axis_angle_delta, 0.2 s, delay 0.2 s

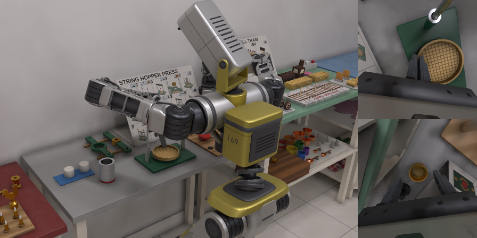R 540 -361 47, 0 0 -100, -70 71 0, 72. L 367 34 45, -10 -24 -97, -86 50 -4, 3. Base. Camera -841 935 854, 71 -57 -42, -62 -79 3

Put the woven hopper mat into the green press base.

right position: 0.0 0.0 0.0
left position: 0.0 0.0 -0.4; rotation: -0.43 -0.89 0.15 0.1; gripper: 0.0
base: 0.0 0.0 0.0
